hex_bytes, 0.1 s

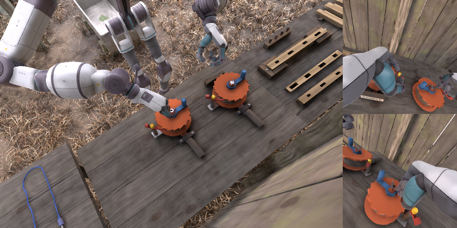R -110 779 412, 28 96 -2, 79 -25 -56, 0, tips 29 54 100, 26 61 154, 8 54 93. L 76 698 598, -44 66 -62, -81 1 58, 12, tips 24 -35 134, 26 -80 135, 9 -54 93. Base. Camera 910, -10 88 46, 99 11 0

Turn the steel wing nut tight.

8457D47F8800800800FFF800800800800800800800800800800800800800800800E74800800800800800800800800800800800800
